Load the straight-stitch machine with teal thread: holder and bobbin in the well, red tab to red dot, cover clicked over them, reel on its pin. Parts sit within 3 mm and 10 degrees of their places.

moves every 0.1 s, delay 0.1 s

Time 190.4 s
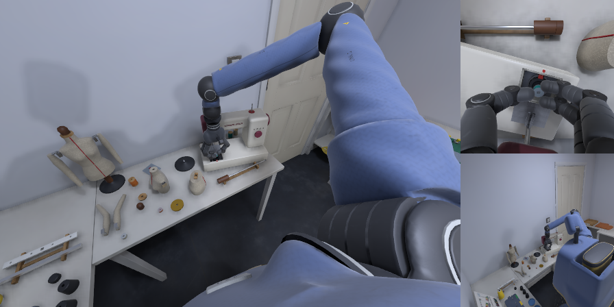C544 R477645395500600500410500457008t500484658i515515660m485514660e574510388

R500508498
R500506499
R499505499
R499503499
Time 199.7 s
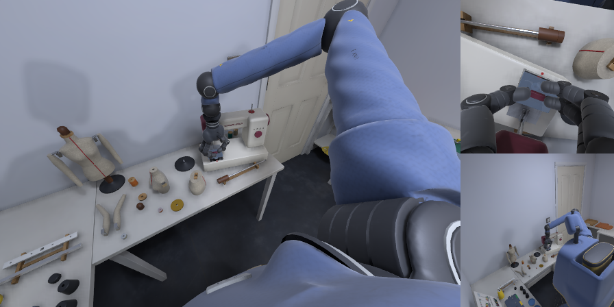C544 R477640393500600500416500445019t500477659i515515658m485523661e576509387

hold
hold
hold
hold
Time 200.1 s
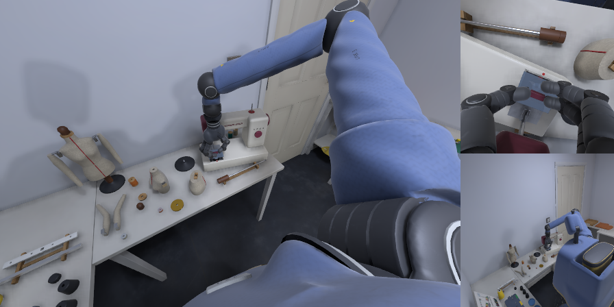C544 R478640393500600500417500445019t500477659i515515658m485523661e576509387

R499499499
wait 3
R500504499
R500509499
R500510499
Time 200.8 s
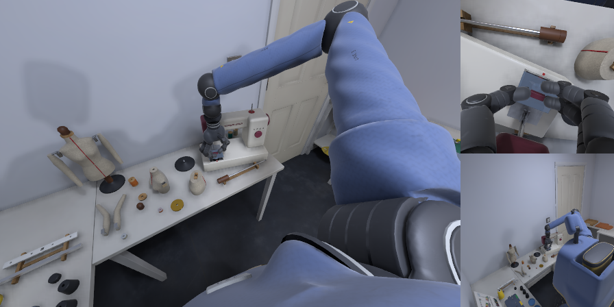C544 R478641393500600500416500445019t500477659i515515658m485523661e576509387

R500507500
R500506499
R500506498
hold
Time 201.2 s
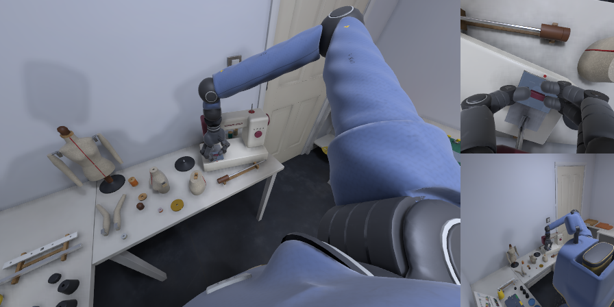C544 R478645393500600500417500445019t500477659i515515658m485523661e575512388

hold
R500499499
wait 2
R500502499
R499505499
R499508499
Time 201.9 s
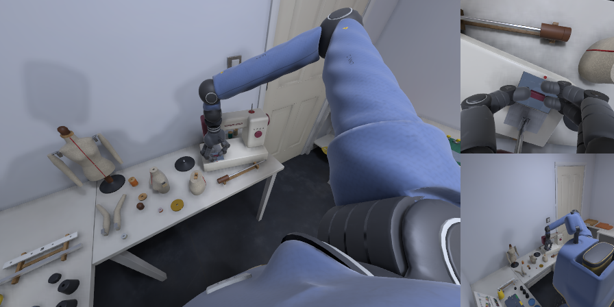C544 R478646393500600500416500445019t500477659i515515658m485523661e575513389

R500510499
R500510499
R500511499
R500513499e496505502
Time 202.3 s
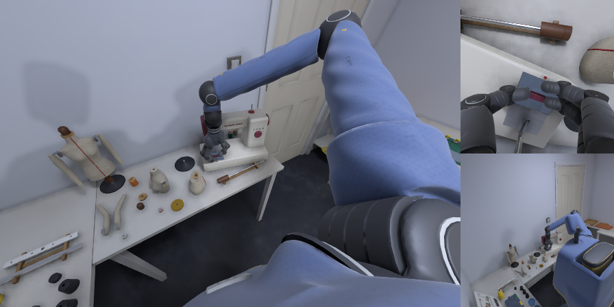C544 R478647394500600501416500445020t500477658i515515658m485523659e575514389

R500514499e496505502
R500515499499499499500t500507498i500499500m500491499e496508503
R500517499e497512504
hold
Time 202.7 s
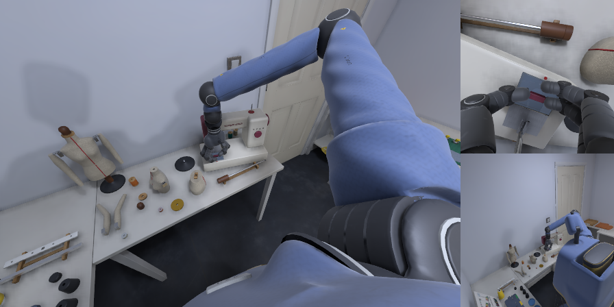C544 R477648395500600501417500445020t500476656i515515657m485523658e574513390

hold
hold
R500511499t500506500i500501501m500492501
R500506499t500505501i500501502m500493501
R500502499i500502502
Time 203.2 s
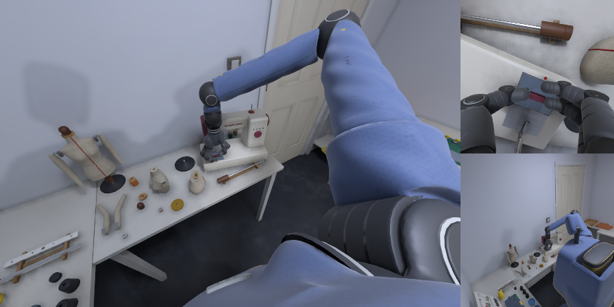C544 R478648395500600501416500445020t500476656i515515657m485523658e574514390

R500498499t500504501m500494501
R500497499i500502501
R499495499t500503500
R499494498
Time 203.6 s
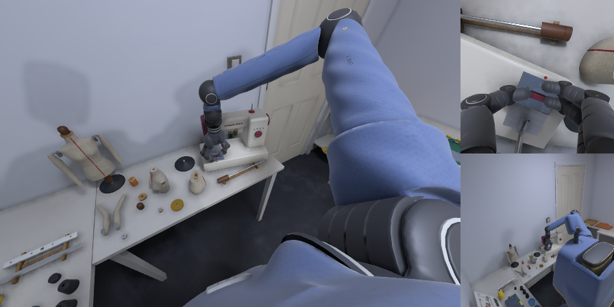C544 R478647394500600500417500445020t500477659i515516659m485523660e575513389

R499493498
hold
R500496499t500502498
Ri500501500m500496498
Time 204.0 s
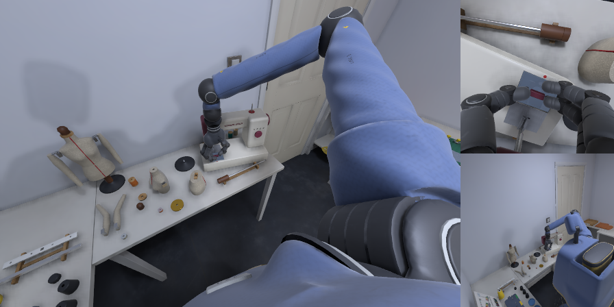C544 R478645393500600500417500444020t500477659i515517659m485522662e575512388

hold
Rt500502499m500496498
R500494499t500501500m500499499
R500488499t500499500m500501500
R500479498t500497500i500502500m500502500e505490496
R502472498t500492500i500509500m500508500e508486494
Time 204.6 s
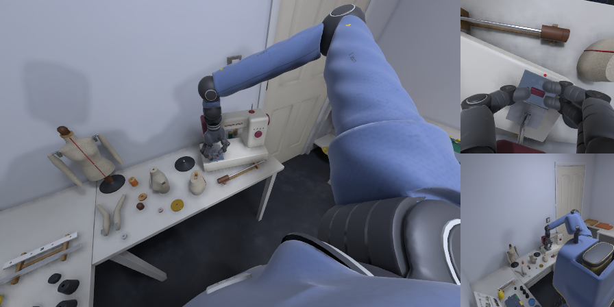C544 R478642393500600500417500444021t500477659i515518659m485522661e576511388

R507461498500501500500t500491500i500512501m500509499e515482490
R513454498500502500500m500506499e521480487
R515448501500503500500e524478485
R516447505500504500500i500503500e523479484
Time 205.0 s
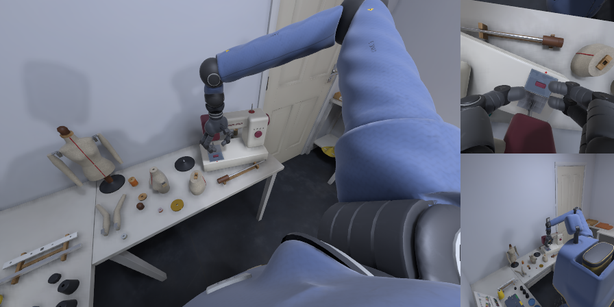C544 R482626393500600501416500446039t500468659i515529660m485530661e582503383

R514448510500506500500e521482485
R512450515500507500500t500501500e519484486
R509453523500507501500e514484487
R507459530500506502500e507476485
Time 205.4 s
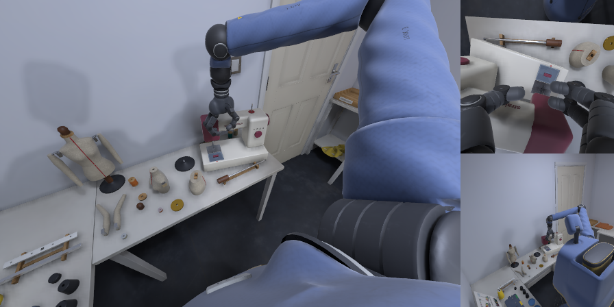C544 R487605399498600501411499454040t500468659i515531660m485530661e591494377

R505468540500503502500e500478489
R504478547501498501500e495489497
R503489551502492501500e491499503
R503497553503488501500e488503506
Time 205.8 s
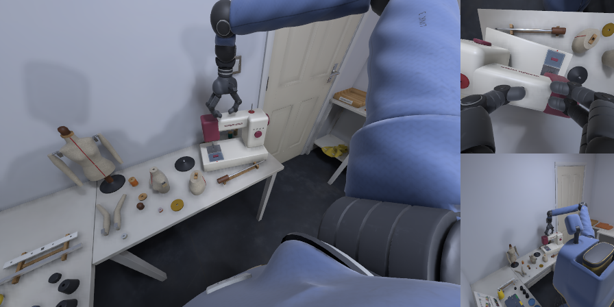C544 R490593417495600501411496454040t500468659i515531660m485530661e592487373

R503504552503486501500e485505508
R503509551503485500500e484512512
R505519546503486499500e485519515
R506530540503488499500e486521515
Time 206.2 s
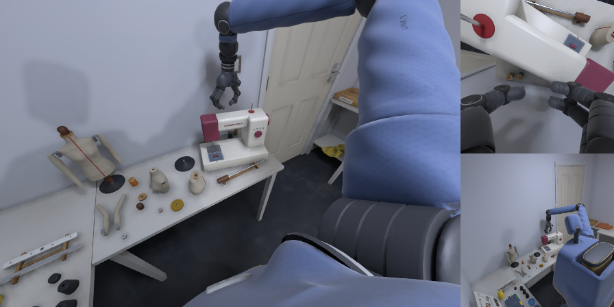C544 R491596439494600502422496437040t500468659i515531660m485530661e586488375

R507539532503491499500e489522514
R506545524503493499500e490524514
R504549518503497499500e491526514
R502551515503502499500e493534515
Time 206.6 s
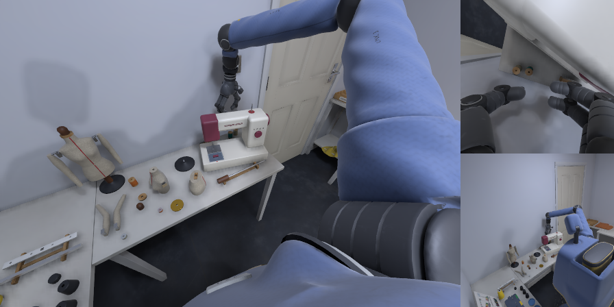C544 R494613452495600503430499428040t500468659i515531660m485530661e581496381

R500551514503506500500e494539516
R499549512503510500500
R498544509503513501500e499541513
R499540506502515502500e502542511
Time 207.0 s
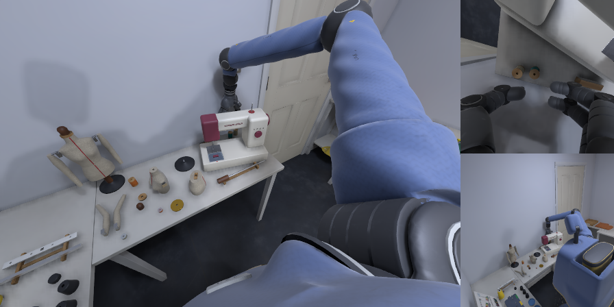C544 R494633459497600506423502436040t500468659i515531660m485530661e578509386

R501535503501516502500e502534508
R502529501500516501500e499526506
R505522499500514500500
R506516498500511500500
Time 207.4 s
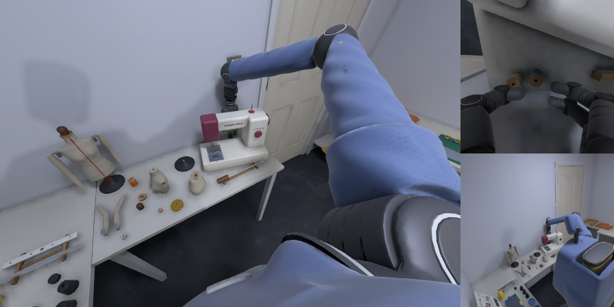C544 R495648461497600507411501455040t500468659i515531660m485530661e578521389

R504508498500507500500
hold
R500499498
hold
hold
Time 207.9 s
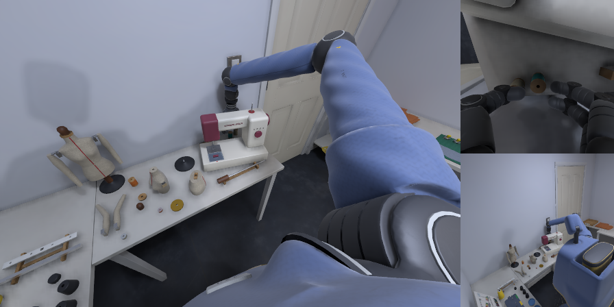C544 R497651460498600507407501463040t500468659i515531660m485530661e579525390

hold
R500501498501505501500
R500504497503510502500
R501505497505514502500
R501504497506515502500
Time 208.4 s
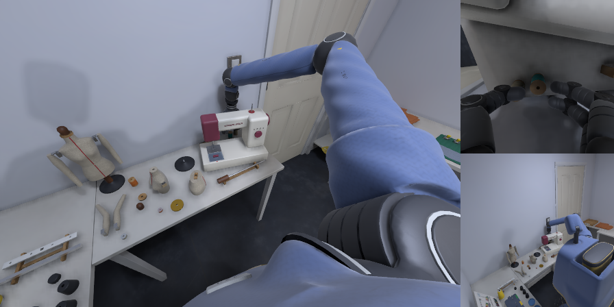C544 R497653460497600509405500469040t500468659i515531660m485530661e581526390

R500504497506515502500
R500505498506513501500e503505500
R499507498505508500500
R499508498
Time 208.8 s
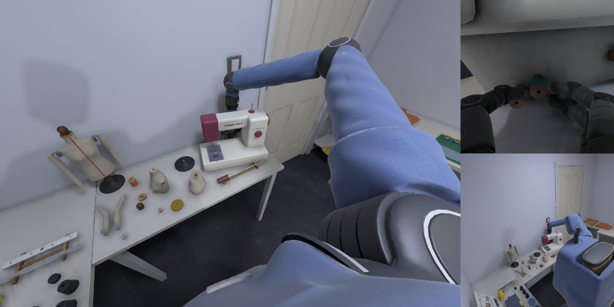C544 R498655460498598518400499490040t500468659i515531660m485530661e584529389

R500510498501501500500
R500509499
R500508499
R500505499
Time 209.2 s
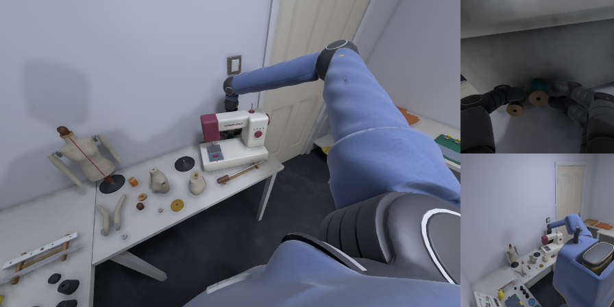C544 R498660460498598521400500493040t500468659i515531660m485530661e584531390

R500502499
hold
hold
Rt500504500i500496500m500495500
Rt500512500i500488500m500487500
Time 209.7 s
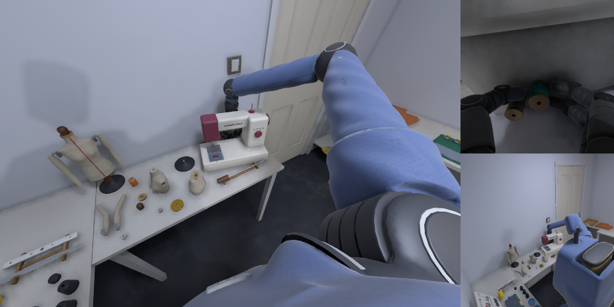C544 R498662460498598521400500493040t500468659i515531660m485530661e584532390

Rt500512500
Rt500509499i500490500m500494499
Rt500495499i500499500m500499499
Rt500497498i500498498m500498498
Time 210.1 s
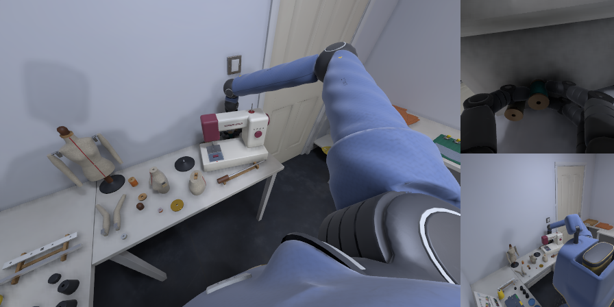C544 R498662460498598521400500493022t500477660i515522661m485521661e584532390

Rt500499498i500497498m500496498
Rt500503498i500497498m500496498
hold
Rt500505499i500496499m500496499
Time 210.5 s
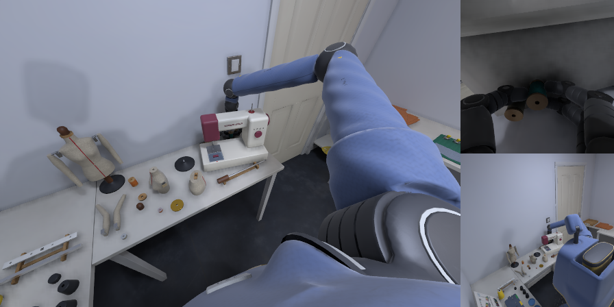C544 R498662460498598521400500493023t500474658i515521660m485519660e584532390

R499497499
R499491499m500496499
R500484498i500495499m500495499
R500481498498496499500i500495498
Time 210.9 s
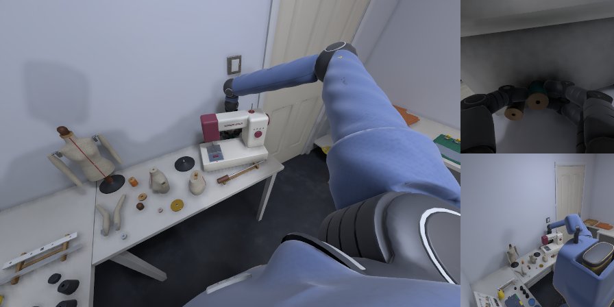C544 R497661460498598521400500493022t500476658i515520660m485519660e584532390

R499481500495492499500
R498485501494488499500
R498490501494484499500e488492502
R497490500494481498500e487492502
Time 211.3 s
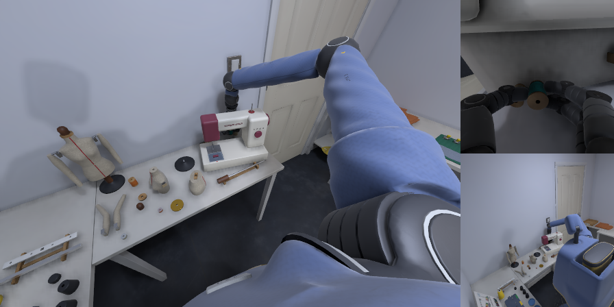C544 R497654460497599515402500483021t500476658i515520660m485519660e583528390

R496487500495481498500e484493503
R495486499497483498500
R494485499499487499500
R494481498500490500500
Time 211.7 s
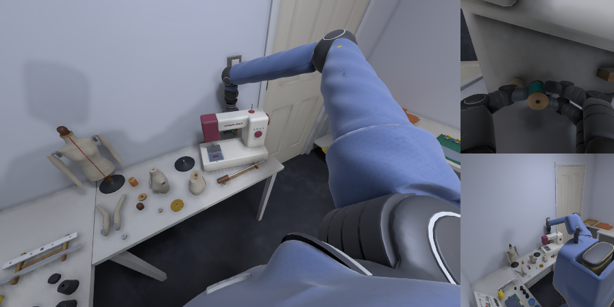C544 R496650460497600507410500457021t500475658i515520660m485519660e579524390

R494478497501492500500
R495473495501491499500
R497468494500489498500
R498462493500489498500e495478496
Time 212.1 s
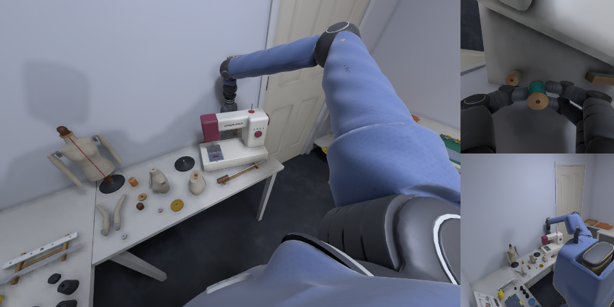C544 R494642459496600508417501445021t500475658i515520660m485519660e578519389

R501459492500491498500
R504452490499494498500
R509448488498498499500
R511445487499502501500e513478489
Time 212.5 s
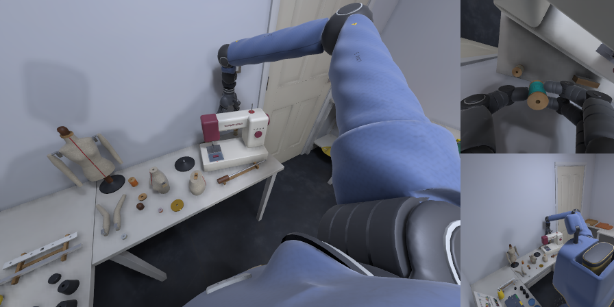C544 R494625457498600507425503434021t500475658i515520660m485519660e580509386

R512446487500505502500e519478486
R513446486501507502500
R514446485502509502500
R518448484502513503500
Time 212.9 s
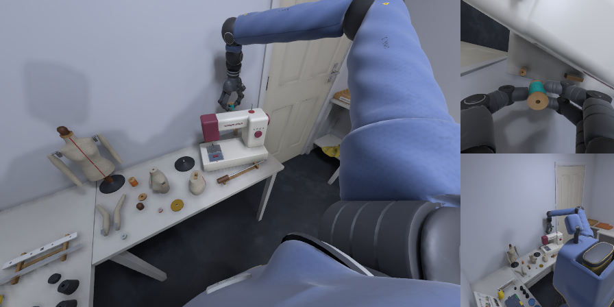C544 R499603452495600508421501439021t500475658i515520660m485519660e589499380

R521452480502517504500e532490482
R527462474502523504500e540496479
R533472468502527504500e545504478
R537487466502522502500e544511480
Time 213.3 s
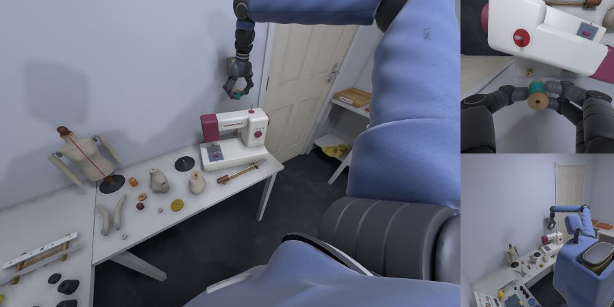C544 R508583444492599513409498460021t500475658i515520660m485519660e604495371

R535499468503515500500e538510481
R527505475503509498500e526502484
R518505483502505497500e515495487
R509502491e506495493
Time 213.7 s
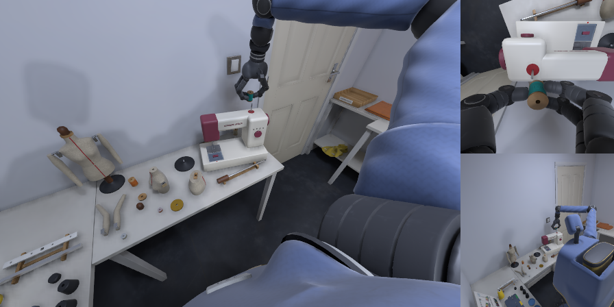C544 R522581432494598520401498483021t500475658i515520660m485519660e620497362

Re503499498
hold
hold
R499498499497500501500e498499501
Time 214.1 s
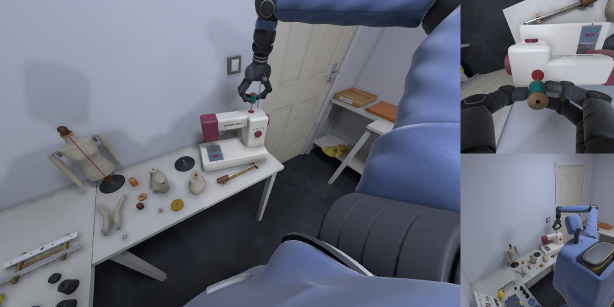C544 R524582430497598520401500485021t500475658i515520660m485519660e622495360

R499498500494500501500e496495501
R498498501493500502500e493492501
R499499501493500502500
hold
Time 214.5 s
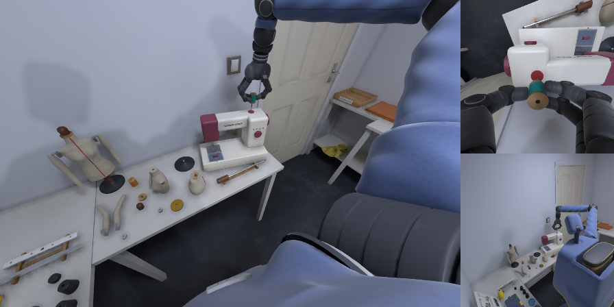C544 R524582430495599514401497485021t500475658i515520660m485519660e620493360

R500500499
R499501498
R499502498
R499502499
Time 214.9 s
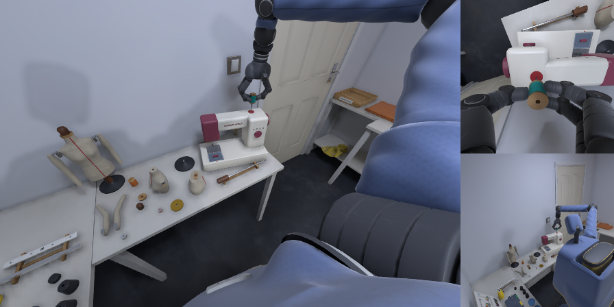C544 R524583431494599510401495485021t500475658i515520660m485519660e619493361

R500502499m500495497
R500503499
R500505498e499501501
R499508498t500503499i500497498
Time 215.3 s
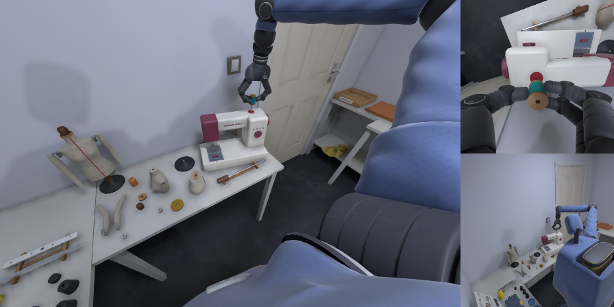C544 R524585431494599510401495485021t500475658i515520660m485518660e619494361

R499511498m500496498
R500513499
R500513499i500497499
R499511498
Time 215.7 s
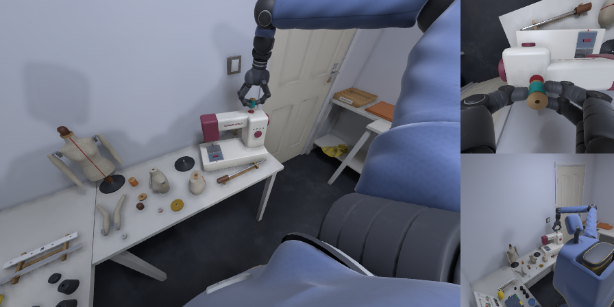C544 R524590431494599510401495485022t500475658i515520660m485518660e619495362

R499510498
R499507499
R500505499
hold
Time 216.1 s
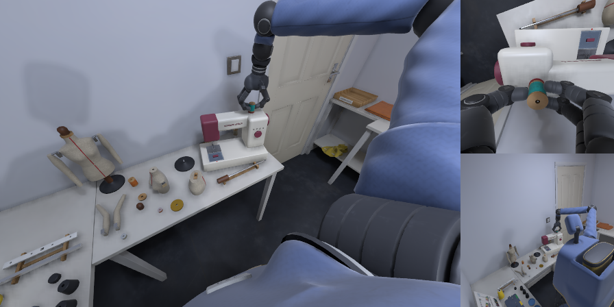C544 R524595431494599510401495485022t500475658i515520660m485519660e619497363

hold
hold
Rt500502500i500498499m500497499
Rt500501500i500499500m500499500
Rt500499500i500501500m500501500
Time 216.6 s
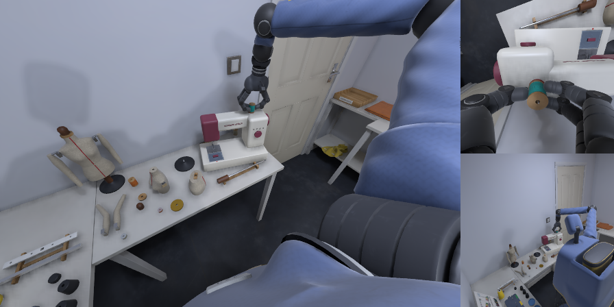C544 R524596431494599510401495485022t500475658i515520660m485519660e620498363

Rt500498500i500502500m500502500
Rt500496500i500504500m500503500
Rt500495500i500505500m500504500
Rt500491500i500511500m500512500
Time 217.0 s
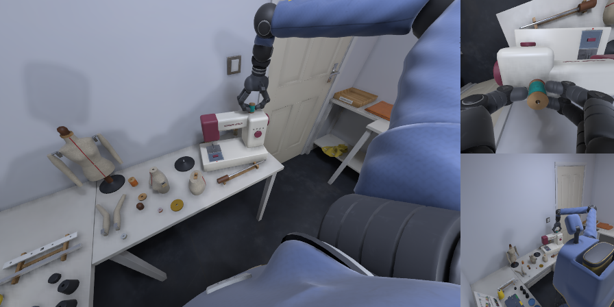C544 R524596431494599510401495485027t500472658i515522660m485521660e620498363

Rt500494500
Rt500497500
hold
hold
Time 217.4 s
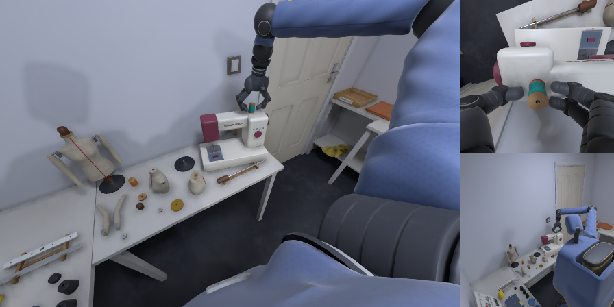C544 R524596431494599510401495485044t500466658i515532660m485532660e620498363

hold
R500492498
R500484497
R500477497e499491496
R501473495
